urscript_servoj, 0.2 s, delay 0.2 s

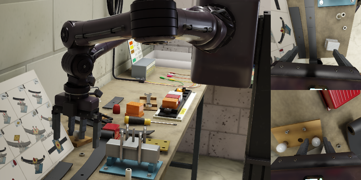R joints 82 7 -109 65 -63 3 86, 533 7 40, 2 11 -99, -90 44 3, 45. L joints 124 74 -134 117 -76 3 -148, 395 353 165, 1 0 -100, -99 14 -1, 110. Torso joints 823. Base. Camera -37 1423 609, 24 -94 -25, -96 -26 5
servoj([1.4349, 0.1170, -1.8995, 1.1317, -1.0978, 0.0588, 1.4992]) # right
rq_move(151) # right
servoj([2.1657, 1.2879, -2.3359, 2.0427, -1.3242, 0.0490, -2.5825]) # left
rq_move(0) # left
set_torso([0.823])
set_base([0.000, 0.000, 0.0000])

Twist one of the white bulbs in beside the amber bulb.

servoj([1.4352, 0.1166, -1.8994, 1.1332, -1.0999, 0.0587, 1.5006]) # right
rq_move(184) # right
set_base([0.000, 0.000, -0.0001])
